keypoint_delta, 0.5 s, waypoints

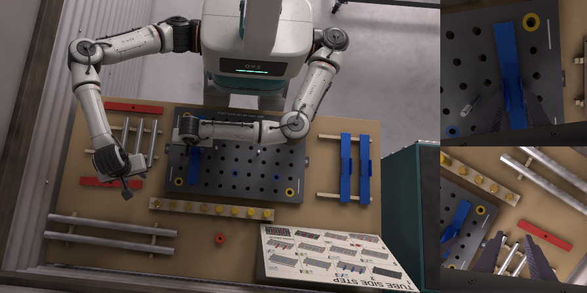R -275 1093 174, 0 100 0, -97 0 -26, 43. L -94 1237 299, 0 100 0, -100 0 10, 36. Base. Camera 2110, -1 97 24, 100 1 0

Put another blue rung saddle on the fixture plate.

R500500500 L500499500480500502520500498 B500500500
